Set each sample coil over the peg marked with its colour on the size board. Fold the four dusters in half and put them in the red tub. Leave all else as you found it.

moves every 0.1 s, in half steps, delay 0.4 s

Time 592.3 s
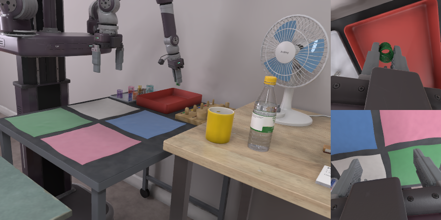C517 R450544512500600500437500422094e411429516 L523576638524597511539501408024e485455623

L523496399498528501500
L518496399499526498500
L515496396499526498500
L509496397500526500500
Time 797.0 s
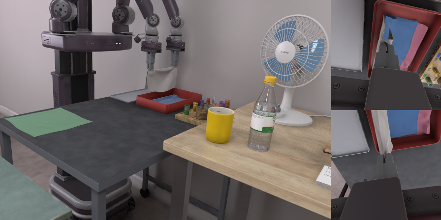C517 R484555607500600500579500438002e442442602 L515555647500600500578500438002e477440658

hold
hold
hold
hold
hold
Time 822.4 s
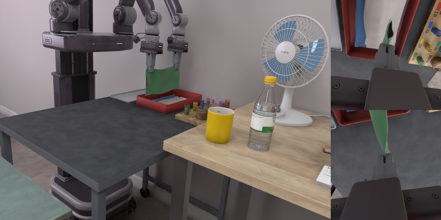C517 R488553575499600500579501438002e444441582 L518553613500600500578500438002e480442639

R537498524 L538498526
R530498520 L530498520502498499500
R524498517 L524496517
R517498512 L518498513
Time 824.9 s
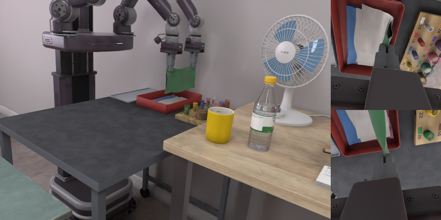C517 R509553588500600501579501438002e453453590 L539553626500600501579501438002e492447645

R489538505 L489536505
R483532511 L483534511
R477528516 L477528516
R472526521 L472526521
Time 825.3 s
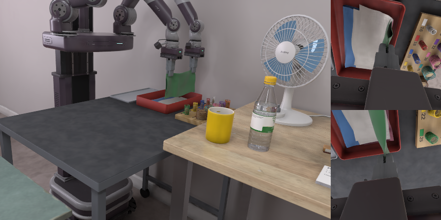C517 R509560587499600501579501438002e455457590 L539560626500600501579501438002e495451644

R470524520 L472522521
R470522520 L470522520
R471524522 L471524519
R472524521 L472526521
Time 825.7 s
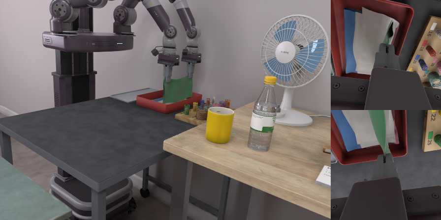C517 R505568590499600500579501438002e456460591 L535568629500600501579501438002e496454644

R471524519e501504506 L472524521e496514509
R472526521 L471524519
R472526521 L471526519
R473526518 L472528521
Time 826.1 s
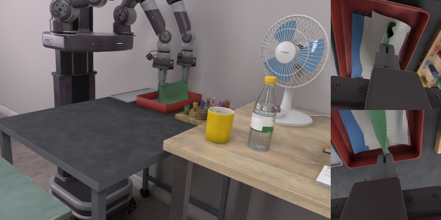C517 R499573595500600500579500438002e457460594 L530573634500600501579500438002e496456646

R473528518 L474528520
R476530519 L475528517
R475530517 L477528516
R475530517 L477530516
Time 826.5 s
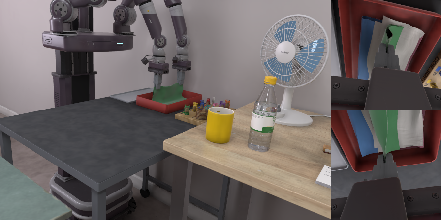C517 R494580599499600500579500438002e457462597 L524580638500600501579501438002e495459647

R477530516502498499500 L477530516
R480526514 L480526514
R483522511 L483520511
R487518509 L487516509
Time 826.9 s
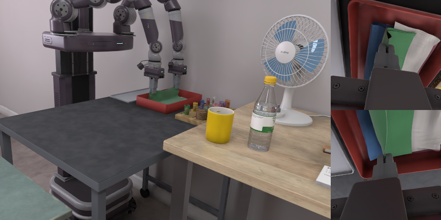C517 R488587603499600500579501438002e458465600 L519587642500600501579501438002e496463649

R490512507 L488512506
R493504504
hold
R497498499 L498498501
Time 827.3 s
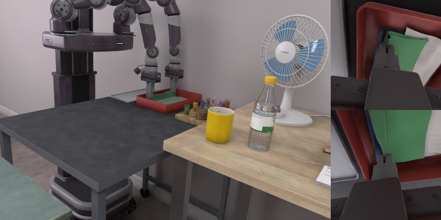C517 R485593606499600501579501439002e459469602 L515592645500600501579501438002e497467650

hold
hold
L497498499
R495502503 L494502501
R489506505 L489506505
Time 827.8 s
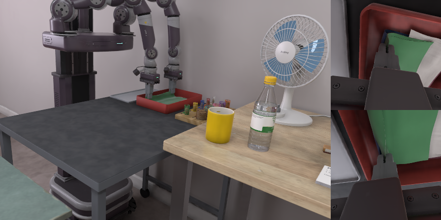C517 R484594607500600501579501439002e459471603 L514594646500600501579501438002e498468650

R488506506 L488506508
R490506507 L490504507
R493502504 L493502504
hold
hold
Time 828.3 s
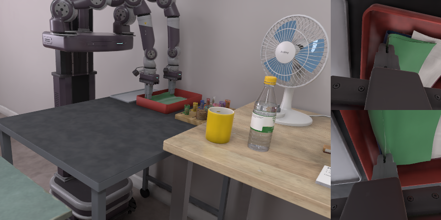C517 R483595608500600501579501439002e459471604 L513595646500600501579501438002e498469650

hold
R498500501500500500515 L497498499500500500515
hold
hold
hold
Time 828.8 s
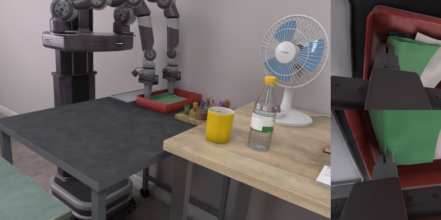C517 R482595608500600501579501439002e459472604 L512596647500600501579500438002e498470651

R496494500 L496494500
R494488501 L495490503
R495480503 L495480503
R496470502 L496470502
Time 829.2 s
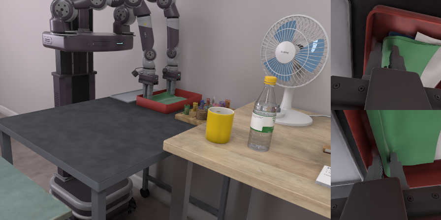C517 R482596608500600501579501439017e459472605 L512596647500600501579501438017e498470651

R497460499 L497458499
R501448497 L499448498
R502446495 L503446496
R502452495 L504450494
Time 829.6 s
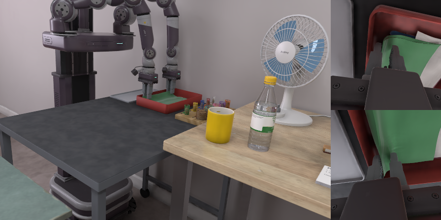C517 R482593609500600501579501439017e459470605 L512593647500600501579500438017e497468651

R501466497 L502466495
R499484498 L499486498
L498496501
hold
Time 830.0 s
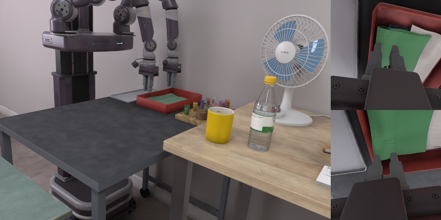C517 R482583608500600501579501439017e456461604 L512583647500600500579500438017e493459652

hold
R497484499500500500506 L497484499500500500506
R496468500499500498518 L497466499500500500518
R495452498 L495450498
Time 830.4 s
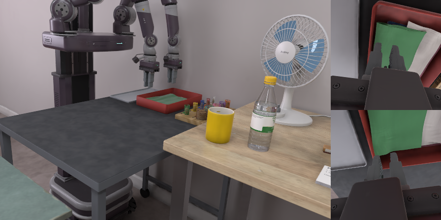C517 R483579608500600501579501439017e454457603 L513579647500600501579500438017e492455652

R490440494500500500516 L490440498500500500516
R474436475 L479436490
R455438455500500500512 L466438481500500500512
R442448442 L458448474
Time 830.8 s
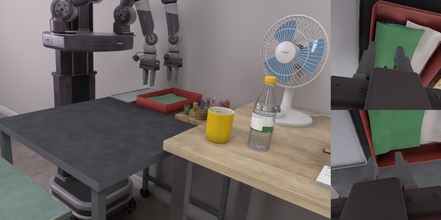C517 R483576608500600501579500439035e453455603 L513576647500600501579500438035e490452653

R434458437499500503511 L452458472500500500511
R434464435 L451464473
R435466434498500501510 L452466472501500502510
R436468436 L453466474
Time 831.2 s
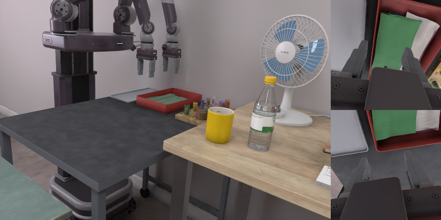C517 R478562603501600501579500439063e445442599 L509562645500600500579500438063e481441654

R439470441501500502507 L454468476498500501507
R446474451 L461474480
R457480459498500501503 L469478482499500503503
R469486471e482492491 L478484487e509472482
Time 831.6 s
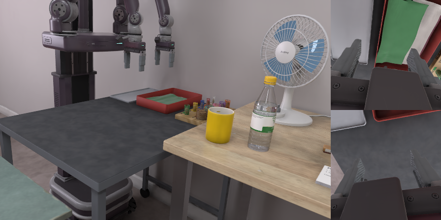C517 R464554589500600501579500439084e436432590 L500554639501600501579500438084e471434652

R479490481 L485490492
R492494488 L494496496500500500500
hold
hold
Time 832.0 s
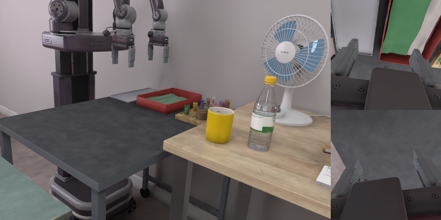C517 R453548578500600501579500439094e427426583 L491548634500600501579500439094e463430653

R496498502
hold
hold
hold
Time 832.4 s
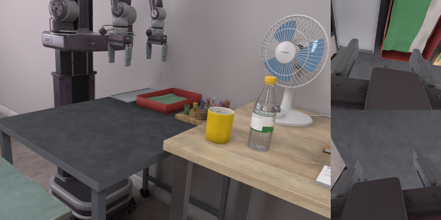C517 R451547575500600501579500439094e425425582 L490547633500600501579500438094e464427651

hold
hold
hold
hold
